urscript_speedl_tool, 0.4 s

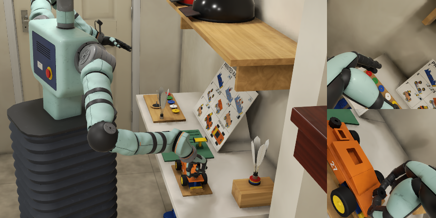R 148 890 1349, -1 100 1, 87 0 49, 7, tips 15 25 90, 15 51 91, 6 38 53. L -169 641 2086, 80 26 -54, -45 -34 -83, 81, tips 13 10 103, 18 -89 104, 3 -89 105. Base. Camera 1747, 1 42 91, 100 -3 0

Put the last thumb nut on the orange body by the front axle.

speedl(in_tool([-0.001, -0.001, 0.004, -0.01, -0.01, 0.22]), a=5) # right
rq_move(255) # right
set_thumb([0.000, 0.000, 0.000]) # right
set_index([0.000, 0.000, 0.000]) # right
set_middle([0.000, 0.000, 0.000]) # right
speedl(in_tool([0.000, 0.000, 0.000, 0.00, 0.00, 0.00]), a=5) # left
rq_move(0) # left
set_thumb([0.000, 0.000, 0.000]) # left
set_index([0.000, 0.000, 0.000]) # left
set_middle([0.000, 0.000, 0.000]) # left
set_base([0.000, 0.000, 0.000])
